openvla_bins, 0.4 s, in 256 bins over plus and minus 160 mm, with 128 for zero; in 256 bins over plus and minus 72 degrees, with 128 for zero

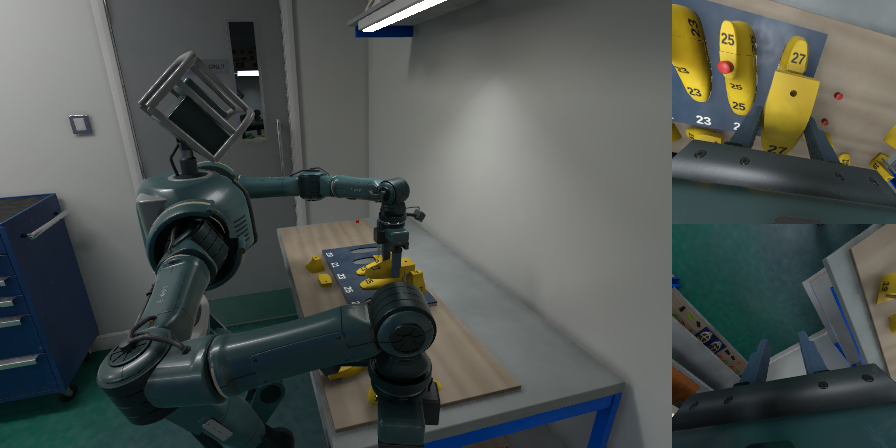R 75 294 464, 3 94 35, 10 -35 93, 39. L 145 115 981, 2 94 34, 23 33 -92, 57. Base. Camera 579, -4 -94 -35

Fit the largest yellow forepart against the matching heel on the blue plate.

128 128 128 128 128 128 91 129 133 129 128 128 129 107 128 128 128
